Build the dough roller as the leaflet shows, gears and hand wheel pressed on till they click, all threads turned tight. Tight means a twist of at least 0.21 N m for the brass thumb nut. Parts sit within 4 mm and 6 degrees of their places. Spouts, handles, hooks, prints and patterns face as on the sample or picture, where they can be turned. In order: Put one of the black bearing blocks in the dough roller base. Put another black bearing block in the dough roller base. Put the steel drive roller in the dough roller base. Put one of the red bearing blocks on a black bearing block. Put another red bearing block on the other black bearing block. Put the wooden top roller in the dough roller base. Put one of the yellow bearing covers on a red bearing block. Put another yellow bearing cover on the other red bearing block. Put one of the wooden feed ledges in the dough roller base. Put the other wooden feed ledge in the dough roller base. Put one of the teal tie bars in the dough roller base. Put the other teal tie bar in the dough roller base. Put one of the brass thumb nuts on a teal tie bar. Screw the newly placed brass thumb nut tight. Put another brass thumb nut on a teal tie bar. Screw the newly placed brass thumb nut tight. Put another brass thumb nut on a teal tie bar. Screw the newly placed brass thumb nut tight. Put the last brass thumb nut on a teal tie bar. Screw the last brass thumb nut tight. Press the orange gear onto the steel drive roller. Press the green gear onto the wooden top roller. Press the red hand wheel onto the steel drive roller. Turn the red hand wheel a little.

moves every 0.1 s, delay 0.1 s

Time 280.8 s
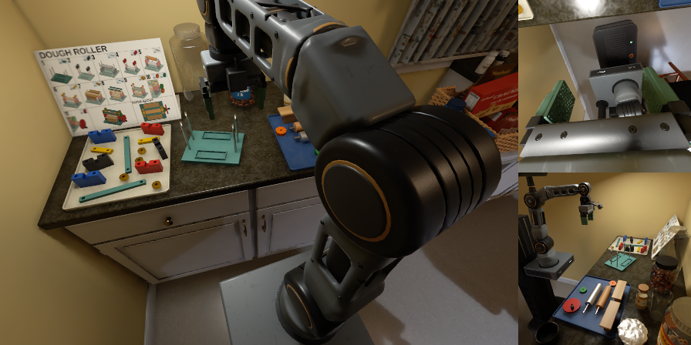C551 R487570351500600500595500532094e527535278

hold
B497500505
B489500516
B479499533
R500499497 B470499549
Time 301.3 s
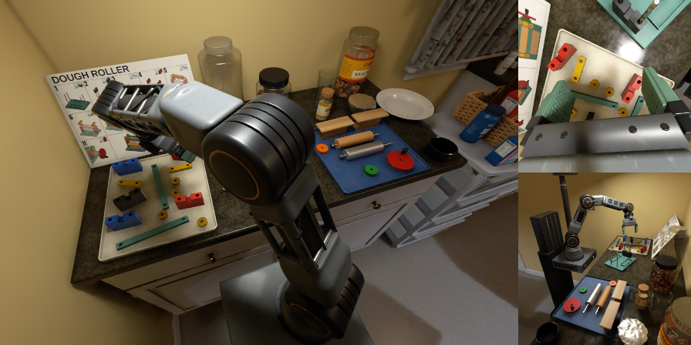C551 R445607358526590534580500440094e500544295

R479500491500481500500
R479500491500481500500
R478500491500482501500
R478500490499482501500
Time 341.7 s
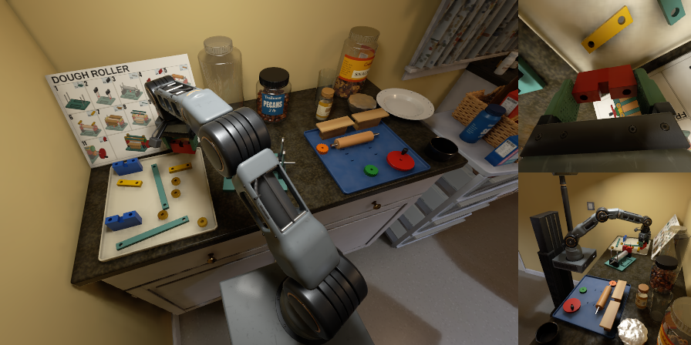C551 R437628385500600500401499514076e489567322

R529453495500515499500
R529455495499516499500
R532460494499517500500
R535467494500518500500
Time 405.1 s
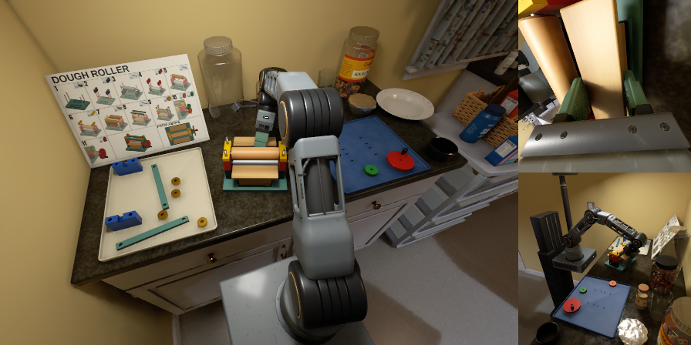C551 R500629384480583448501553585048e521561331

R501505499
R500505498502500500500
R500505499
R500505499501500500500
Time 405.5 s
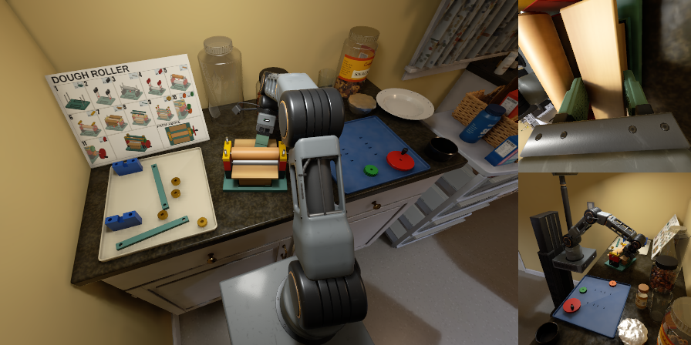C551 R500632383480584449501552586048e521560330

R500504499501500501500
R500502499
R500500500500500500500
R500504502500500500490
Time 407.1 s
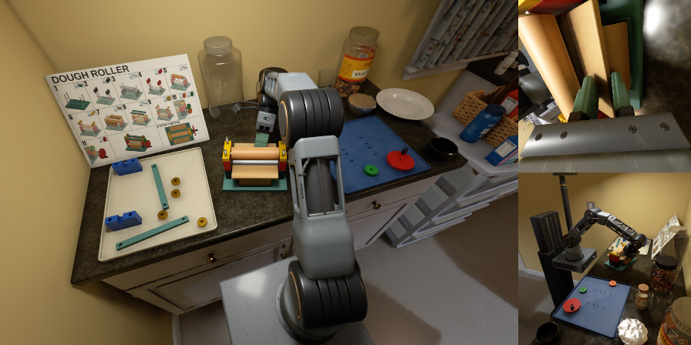C551 R500630384480583448501554584022e522561331

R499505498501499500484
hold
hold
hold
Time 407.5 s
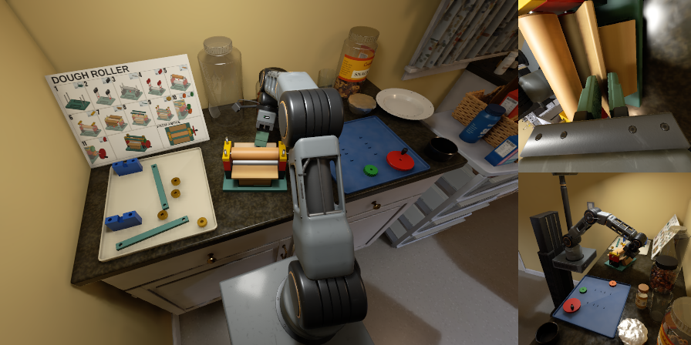C551 R500629384480583448501553585013e521561331

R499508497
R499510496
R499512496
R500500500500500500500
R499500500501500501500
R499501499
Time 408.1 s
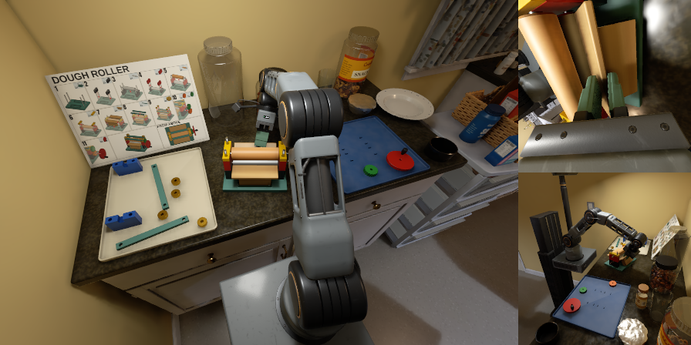C551 R500629384481582447501554584012e521562332

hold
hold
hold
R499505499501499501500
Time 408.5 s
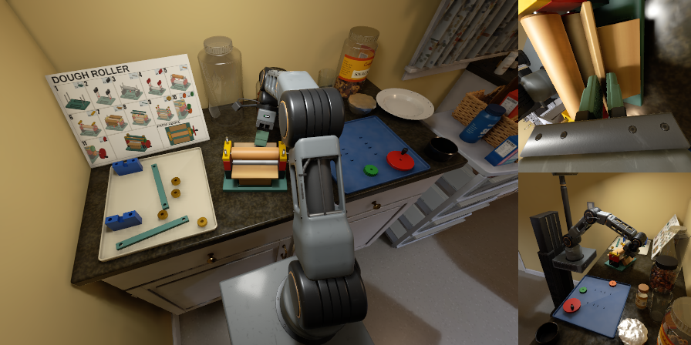C551 R500628384480583448501554584010e522561331

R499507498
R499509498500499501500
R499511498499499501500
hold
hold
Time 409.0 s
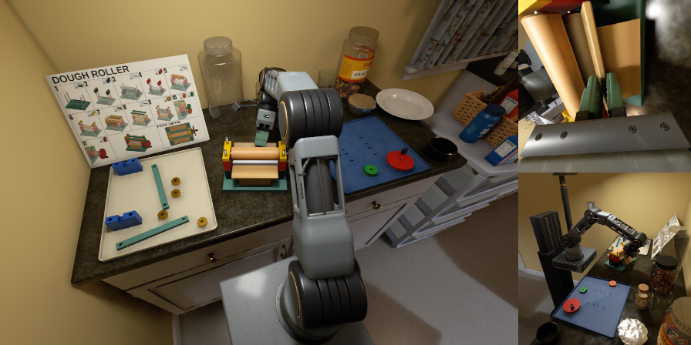C551 R500628384480582446501555584010e521562332

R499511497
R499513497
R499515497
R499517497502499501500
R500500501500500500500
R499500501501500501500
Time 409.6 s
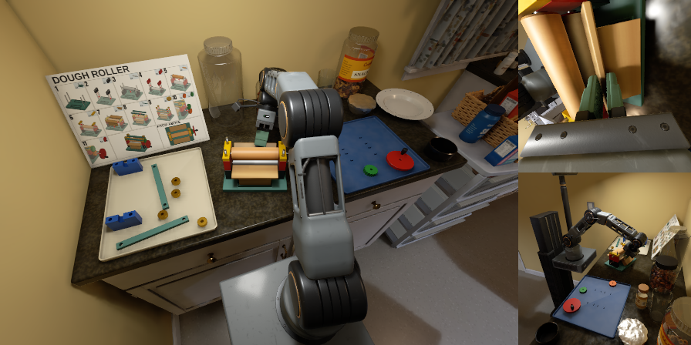C551 R500628384481582446501555584010e521561332

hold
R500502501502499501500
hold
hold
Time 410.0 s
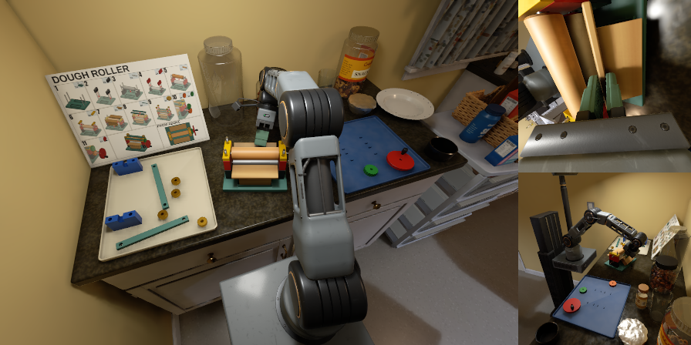C551 R500628384480582446501555583009e522561331

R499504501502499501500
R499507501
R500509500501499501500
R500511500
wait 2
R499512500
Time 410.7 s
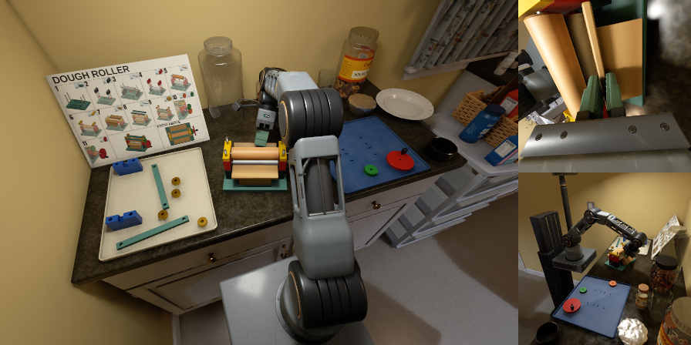C551 R500628384480582446501555583009e521561332

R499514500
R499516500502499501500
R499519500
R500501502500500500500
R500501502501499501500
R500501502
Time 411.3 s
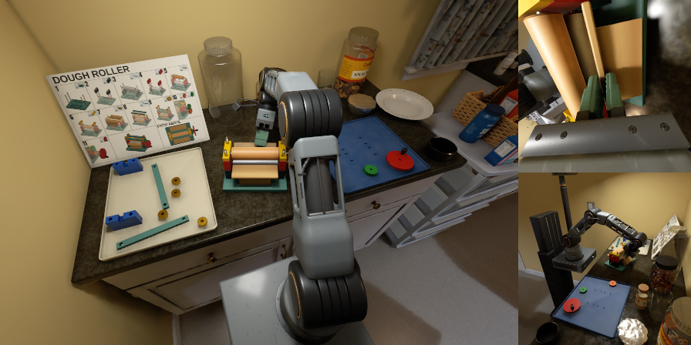C551 R500628384481581445502556583009e521562332

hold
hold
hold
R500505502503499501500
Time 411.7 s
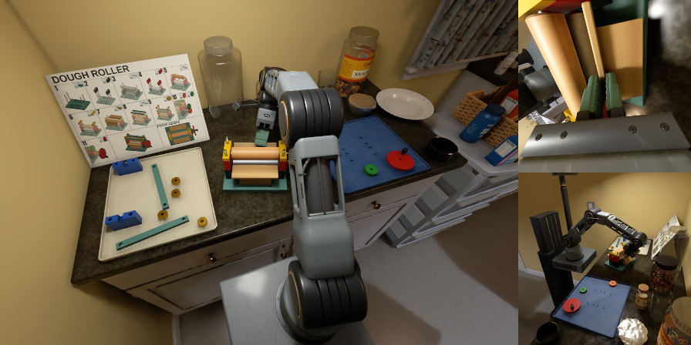C551 R500627384480581445501556583009e522561332

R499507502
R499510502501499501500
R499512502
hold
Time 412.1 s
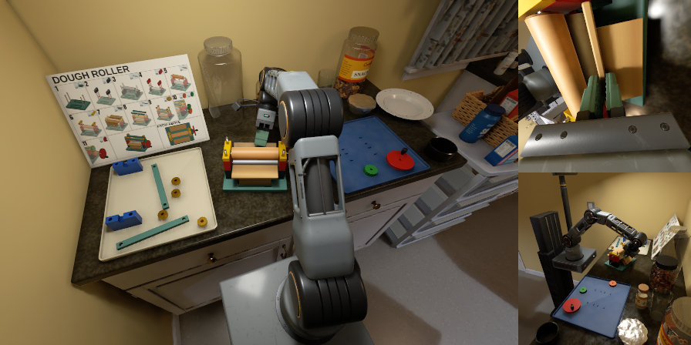C551 R500628384480582446501555583009e521562332

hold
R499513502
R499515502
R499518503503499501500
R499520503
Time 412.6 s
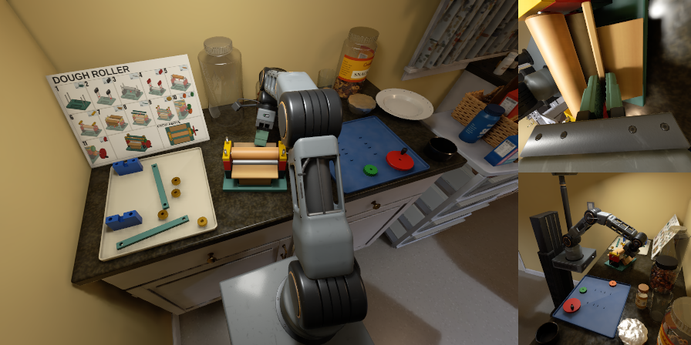C550 R500628384480581445501556583009e521562333

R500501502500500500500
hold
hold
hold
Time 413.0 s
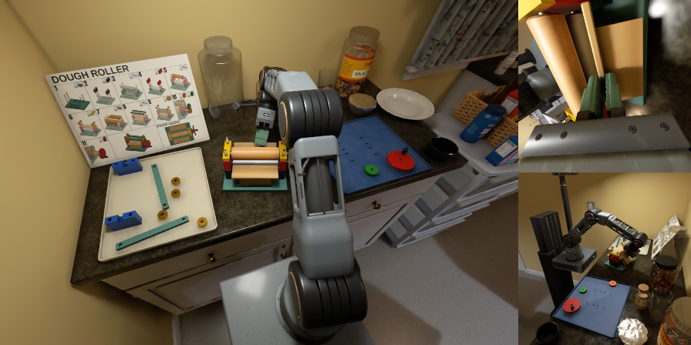C551 R500627384481581444502557582008e521562332

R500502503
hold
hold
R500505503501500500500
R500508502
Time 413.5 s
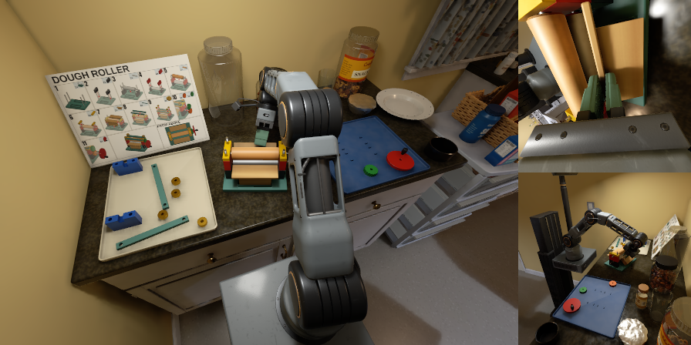C551 R500627384480581444502557582008e521562332

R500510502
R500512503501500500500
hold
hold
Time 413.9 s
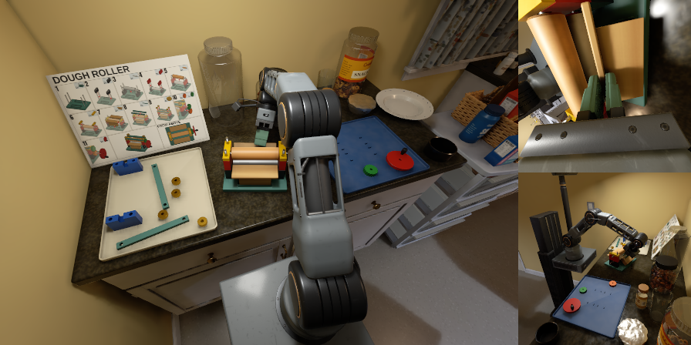C550 R500628384481580443502558581008e521563333

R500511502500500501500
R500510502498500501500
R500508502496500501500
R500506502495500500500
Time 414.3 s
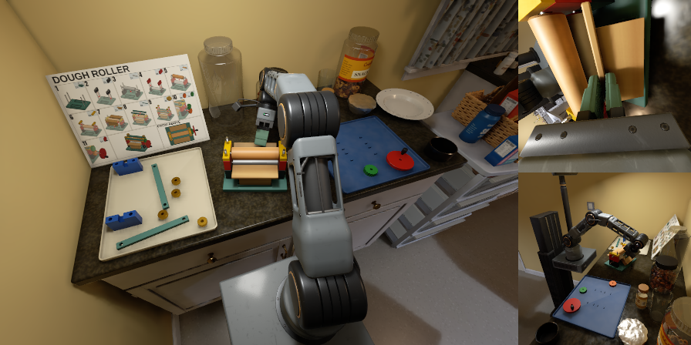C551 R500627384480578440502561579008e521564334

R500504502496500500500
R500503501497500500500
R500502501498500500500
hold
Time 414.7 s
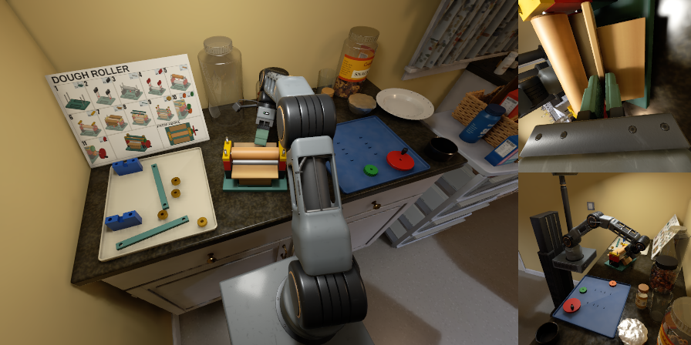C551 R500628384481574435501566575008e521567336

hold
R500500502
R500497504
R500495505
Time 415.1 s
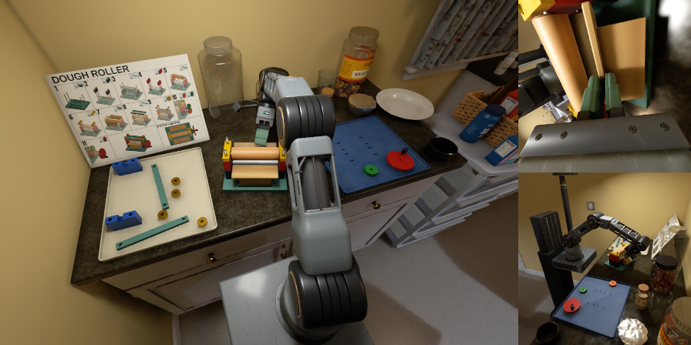C551 R500627384481573434501567574008e521568337

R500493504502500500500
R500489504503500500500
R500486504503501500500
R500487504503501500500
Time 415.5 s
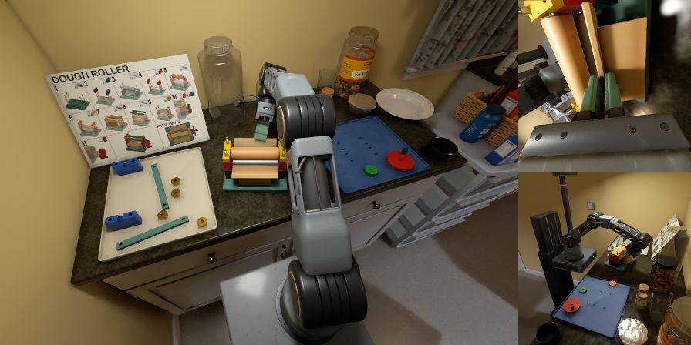C551 R500623386480575437502564577007e521567336

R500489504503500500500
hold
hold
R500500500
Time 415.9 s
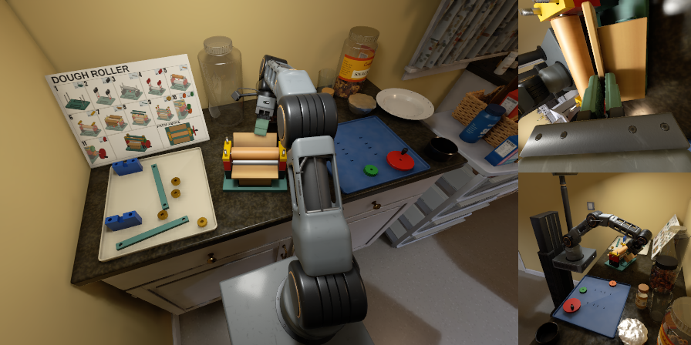C551 R500620387480577439502562578007e521566335

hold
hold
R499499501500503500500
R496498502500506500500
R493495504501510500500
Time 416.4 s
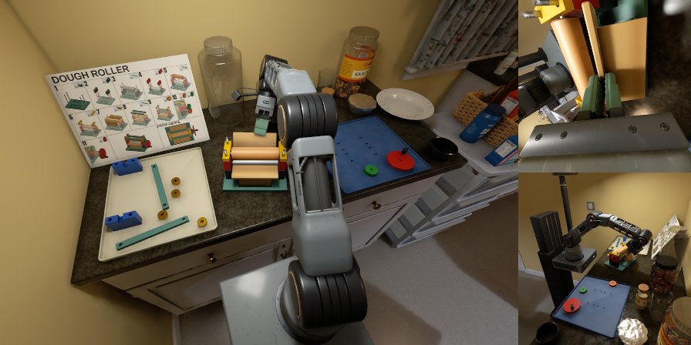C551 R500620387479577440504562578007e521566335

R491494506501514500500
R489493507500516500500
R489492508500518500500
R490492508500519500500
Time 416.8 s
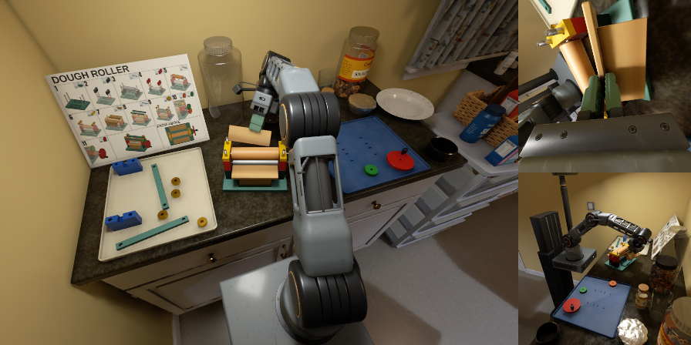C551 R495617390467578446520562576007e522565334

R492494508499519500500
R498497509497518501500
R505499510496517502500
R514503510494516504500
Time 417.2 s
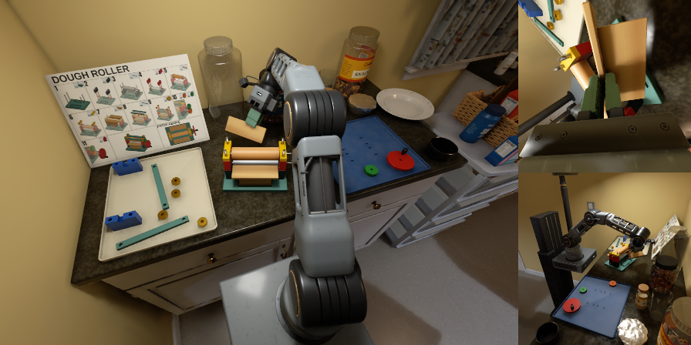C551 R493615394453576455540564566007e524563333

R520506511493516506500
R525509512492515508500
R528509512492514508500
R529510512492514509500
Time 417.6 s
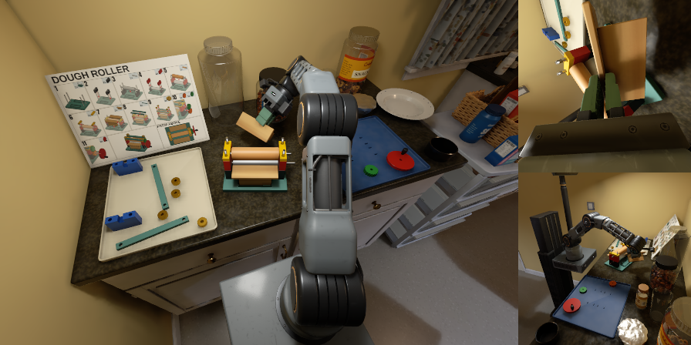C551 R504619399435565461547575546007e533567337

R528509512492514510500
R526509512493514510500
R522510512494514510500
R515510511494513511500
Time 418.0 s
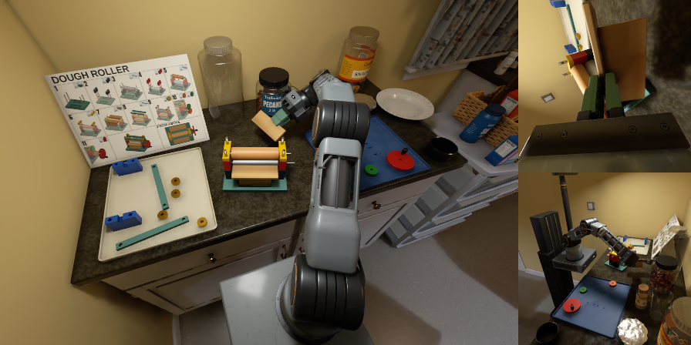C551 R514622404420552469544585529007e540572339

R508509510494513511500
R499509509495513512500
R492510507495513512500
R489510506496512511500
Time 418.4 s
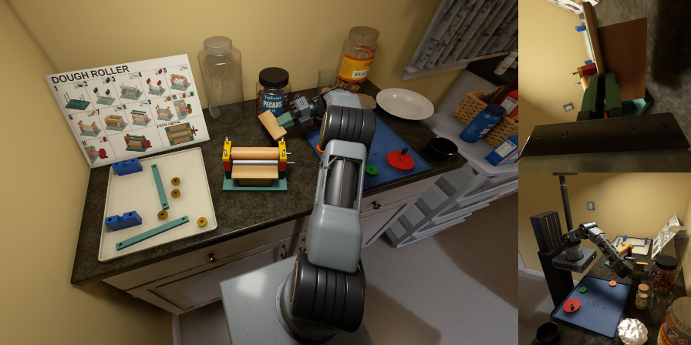C551 R516626408408534482532594515007e545577341

R489507506497510510500
R492505504498507508500
R494503502499504505500
R497502501
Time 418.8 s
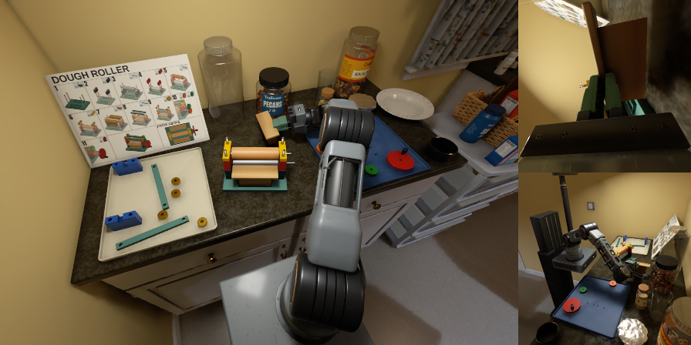C551 R512629410403521493521598507007e545578342

hold
R500500500500500500500
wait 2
R500501500
R500503500
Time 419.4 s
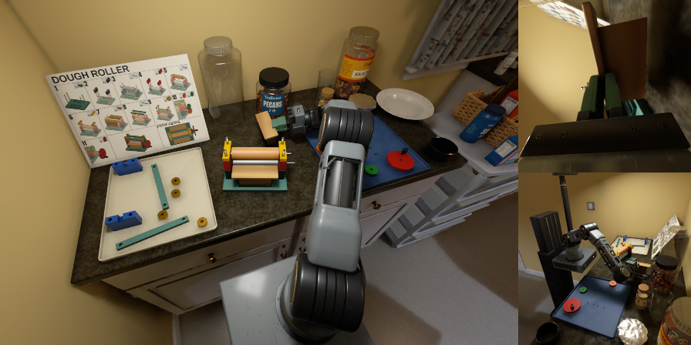C551 R511630411402520494520598507007e545578342

R500505500
R500505499
R500504499
R500504500
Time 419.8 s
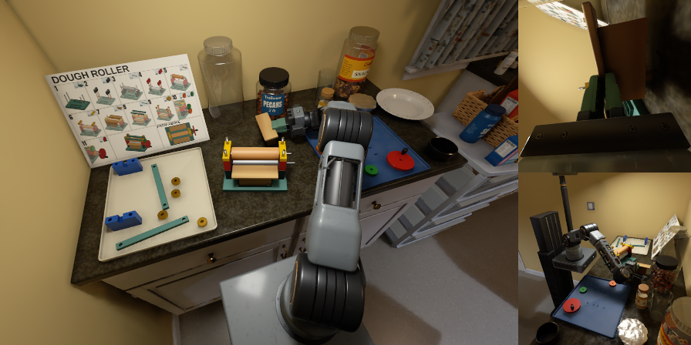C551 R511632410402520494520598507007e545579342

R500503500
R500502500
R500502500
R500502500
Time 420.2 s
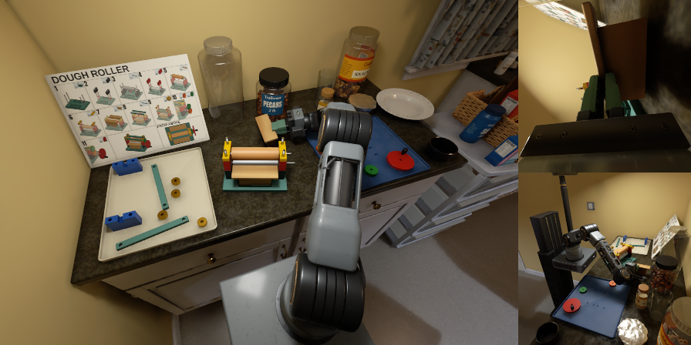C551 R511633410402520494520598507007e545580343

hold
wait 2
R500500500
R500501500
R500502500
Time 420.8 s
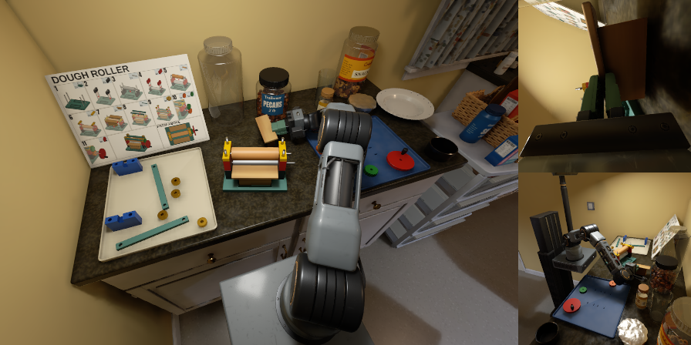C551 R511634410402520494520598507007e545580343

hold
R500500500
hold
hold
R500500500500500500500
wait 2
R500500500500500500523
hold
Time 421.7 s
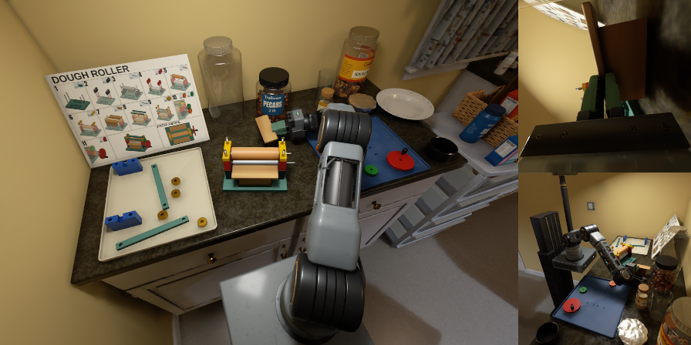C551 R511634411402520494520598506007e545581343

hold
hold
hold
hold
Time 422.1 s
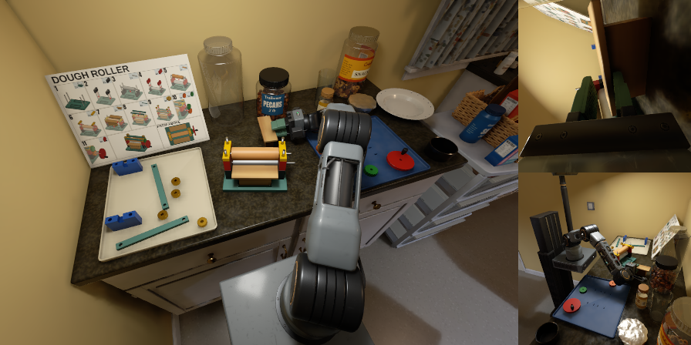C551 R511634411402520494520598506029e545581343

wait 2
R504499501
R508498502
R511497502
R513497503
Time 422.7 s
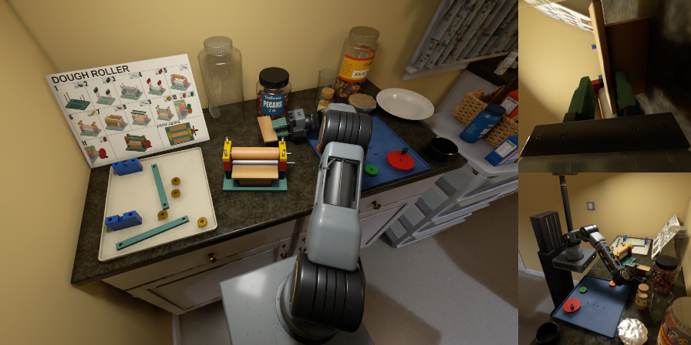C551 R513634411402520494520598506030e546581343

R520496505
R525494507500500499500
R519491505500499493500
R507490502501497487500
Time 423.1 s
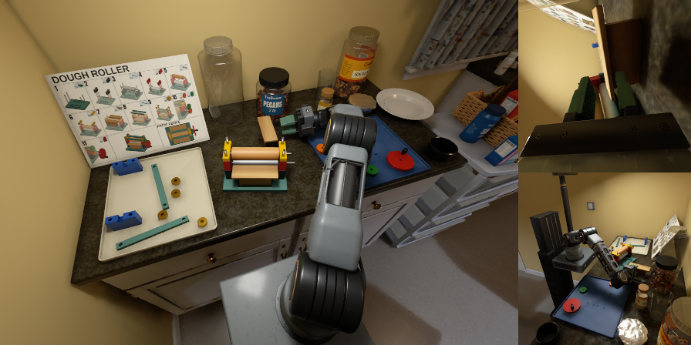C551 R521632413402521494520598506030e549584343

R497490500502497483500
R492493498501497482536
R490496497501497482500
R490499497502497482500
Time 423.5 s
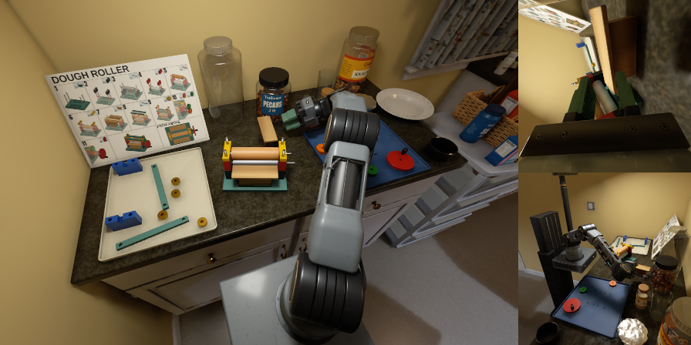C551 R521628413410542490542590509030e547578341

R491501498502497482500
R492501498502497482500
R492501498503497481500
R491501498503497481500
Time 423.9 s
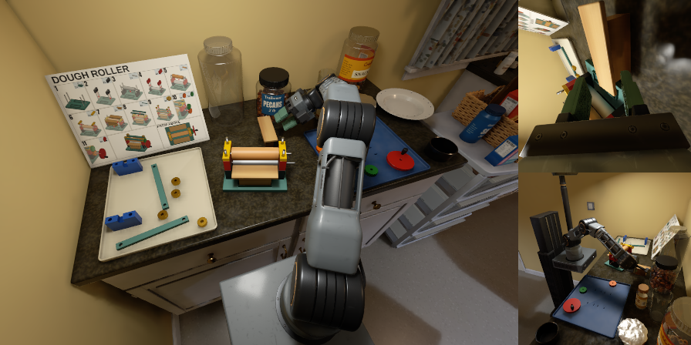C551 R517628412427568488566574514052e540570337

R492500498503497482500
R492499498503497483500
R493498498503497483500
R493498498503498485500
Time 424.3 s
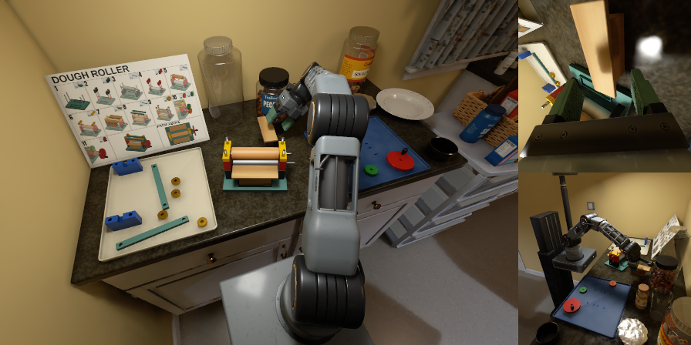C551 R514628411446583489581555520066e535566335

R495498499502498489500
R497499500501499493500
R499499500
R500499500500500499500
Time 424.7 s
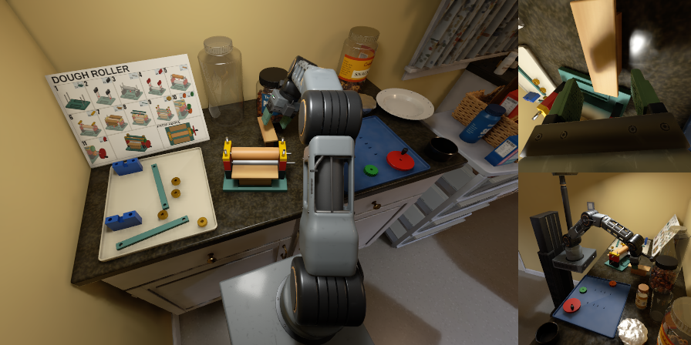C551 R512628411461592491589540524066e530563333

hold
hold
R497505499500501500500
R494510497500503500500
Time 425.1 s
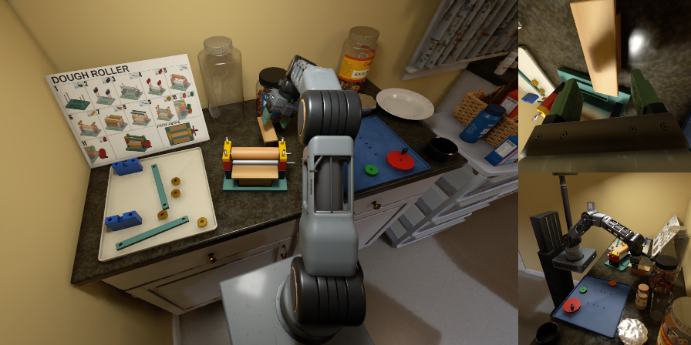C551 R512627411462592491589539524066e530563333

R491516496499504500500
R489520497499505500500
R490520498
R493516499
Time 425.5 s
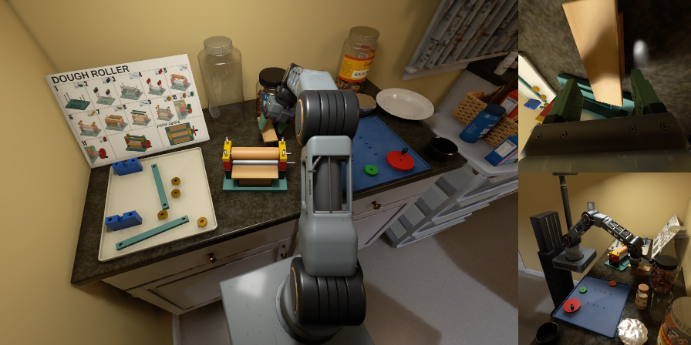C551 R508634410462592492590539518066e529563333

R497508499
hold
hold
R500500500500500500460
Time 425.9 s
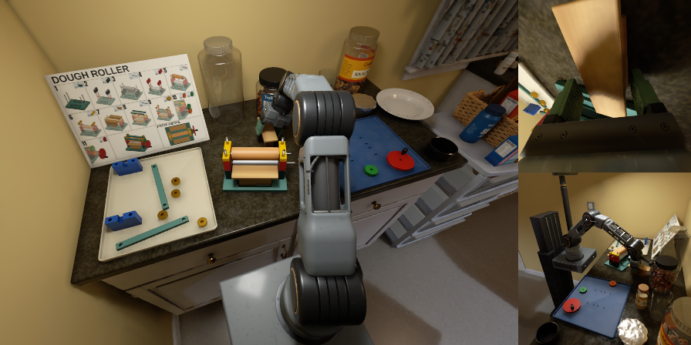C551 R506638409462592492590539517066e528564334

R500500500500500500460
R500500500500500500460
hold
R500500500500500500460
R500500500500500500460
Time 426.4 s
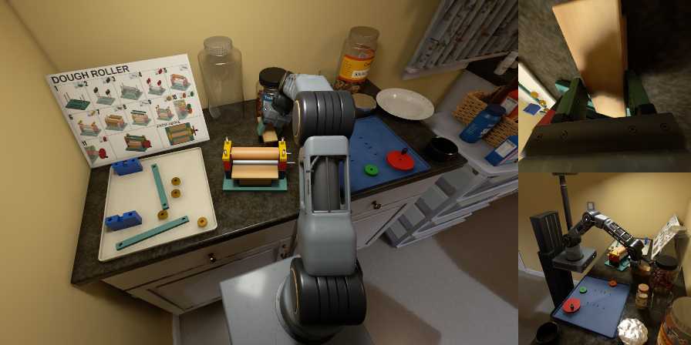C551 R506638409462592492590539517049e528564334

R500500500500500500490
R500500500500500500490
R500500500500500500490
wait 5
R500492500
R500483500500499500500
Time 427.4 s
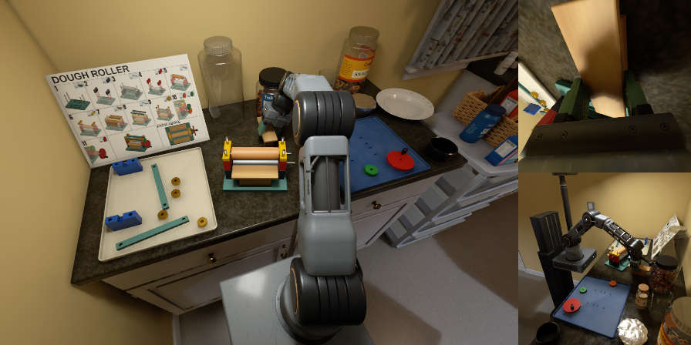C551 R506638409462592492590539517048e528564334

R499477497500495500500
R498477494500490501500
R497482492500485502500
R497487490500482502500
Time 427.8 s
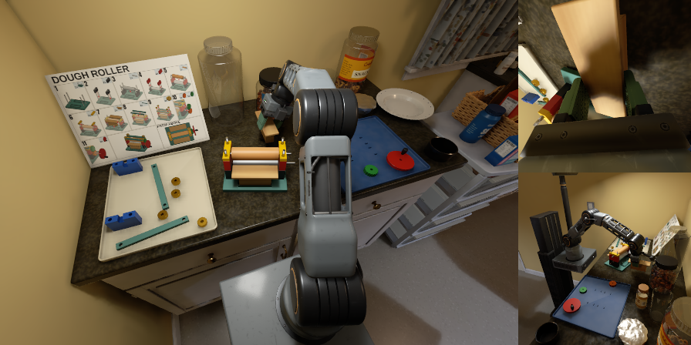C551 R506629407462592488588540527048e528561332

R496491489499481502500
R496493489499481502500
R497496489499481502500
R497497489499481502500
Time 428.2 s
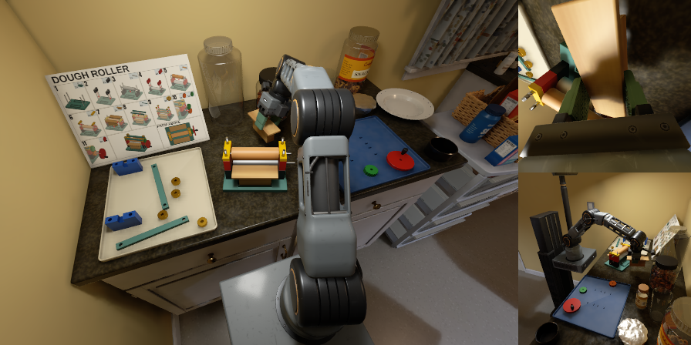C551 R504625403464591477576543550048e527562332

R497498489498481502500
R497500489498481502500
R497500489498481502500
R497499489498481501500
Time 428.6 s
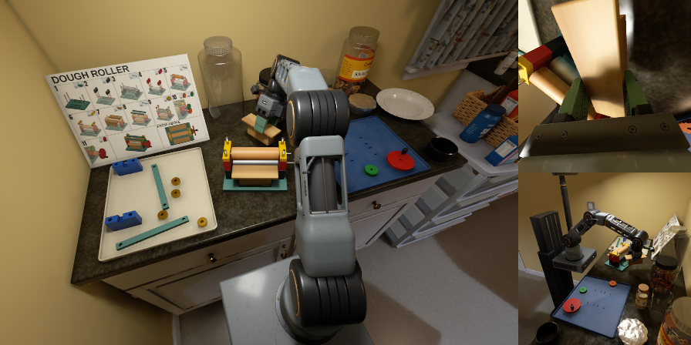C551 R503625398470589465557546568048e525563333

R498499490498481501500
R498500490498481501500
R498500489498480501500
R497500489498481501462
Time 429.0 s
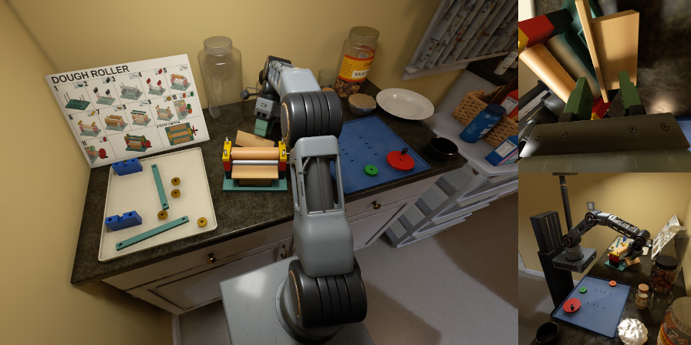C551 R502625393480587455535549580038e523564334

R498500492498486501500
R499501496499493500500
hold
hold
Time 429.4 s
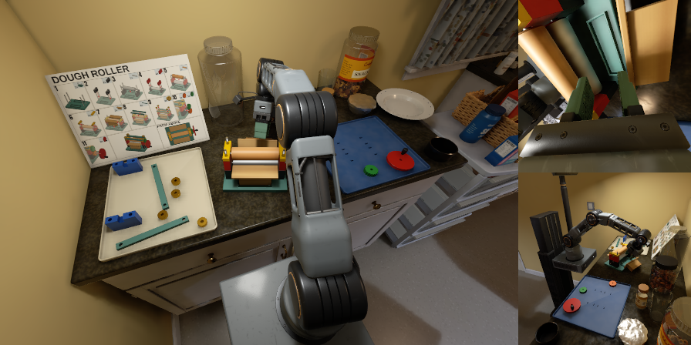C551 R501625391488586451520551584031e520564334

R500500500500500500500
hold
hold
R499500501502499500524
